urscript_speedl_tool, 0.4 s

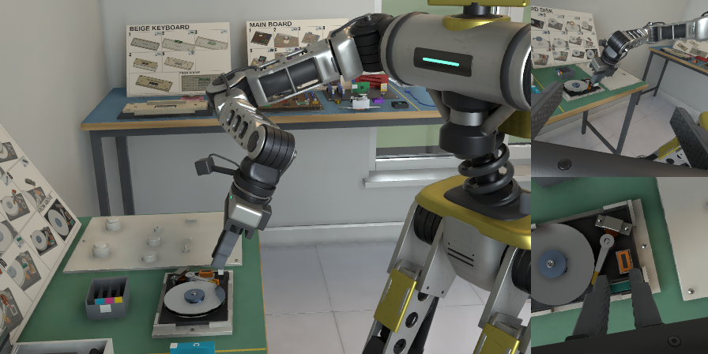R -89 471 894, -44 90 -2, -4 0 100, 21. L 310 253 618, -73 10 67, 68 3 73, 110. Base. Camera 1327, -1 35 94, 100 3 0

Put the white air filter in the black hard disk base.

speedl(in_tool([-0.002, 0.002, 0.006, 0.01, -0.01, 0.01]), a=5) # right
rq_move(225) # right
speedl(in_tool([0.000, 0.000, 0.000, 0.00, 0.00, 0.00]), a=5) # left
rq_move(0) # left
set_base([0.000, 0.000, 0.000])
